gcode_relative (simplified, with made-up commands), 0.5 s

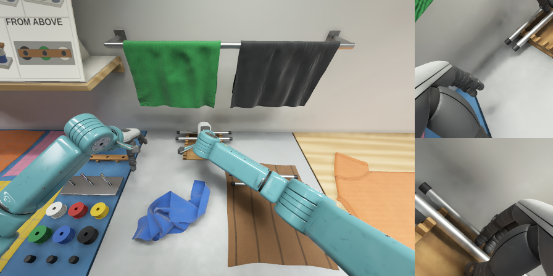R 676 17 790, 37 0 -93, 93 -1 37, 26, tips 15 27 125, 21 68 126, 4 67 125. L 539 241 852, 0 0 -100, -100 0 0, 96, tips 15 12 123, 21 -106 124, 4 -106 125. Base. Head 0 45. Camera 181 0 1288, 71 0 -71, 0 -100 0

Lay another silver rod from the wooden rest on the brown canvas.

T1 G91 G1 X0.0 Y0.0 Z0.0 A0.0 B0.0 C0.0 S11.5
T1 M100 (thumb) -0.1 8.5 0.0
T1 M100 (index) 0.0 -8.0 0.3
T1 M100 (middle) 0.0 -7.1 0.6
